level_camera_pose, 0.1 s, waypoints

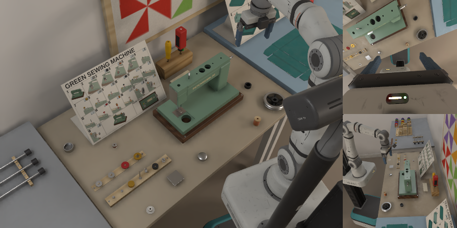R 299 846 996, 0 100 0, 93 0 37, 110. Base. Camera 2079, 0 79 61, 100 0 0
R575712499500600500593500537110 B500500500

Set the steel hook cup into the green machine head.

B559503576
